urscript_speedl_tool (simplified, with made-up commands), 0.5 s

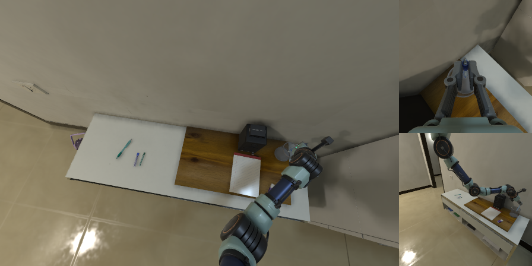R 475 676 197, 53 69 49, 65 4 -76, 10. Base. Camera 865, 0 93 36, 100 0 0

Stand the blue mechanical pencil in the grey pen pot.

speedl(in_tool([-0.055, 0.002, 0.053, 0.00, 0.00, 0.00]), a=5)
rq_move(254)
set_base([0.000, 0.000, 0.000])
